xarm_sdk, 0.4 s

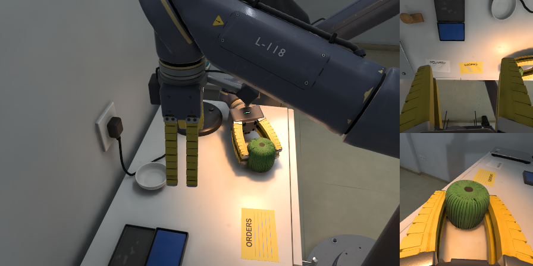R 550 -55 34, -11 97 -23, 99 11 0, 69. L 749 129 242, 0 0 -100, -19 -98 0, 110. Camera 768 521 613, -8 -76 -64, -99 11 -1
right.set_servo_cartesian([549.6, -55.0, 33.8, 179.9, -76.7, 96.6])
right.set_gripper_position(530)
left.set_servo_cartesian([748.9, 129.0, 242.0, -180.0, 0.0, -10.7])
left.set_gripper_position(849)

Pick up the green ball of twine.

right.set_servo_cartesian([549.5, -55.0, 40.9, 179.7, -76.7, 96.9])
right.set_gripper_position(448)
left.set_servo_cartesian([746.8, 124.2, 239.0, -180.0, -0.5, -10.7])
left.set_gripper_position(664)
